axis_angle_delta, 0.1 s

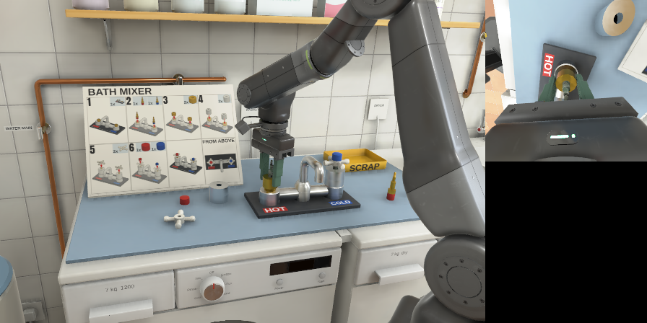R 534 -181 86, 0 0 -100, 94 -34 0, 39. Base. Camera 71 589 471, 54 -76 -36, -81 -59 3

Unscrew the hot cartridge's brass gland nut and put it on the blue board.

position: 0.0 0.0 0.0; rotation: 0.00 0.00 1.00 21.5; gripper: 0.0
base: 0.0 0.0 0.0
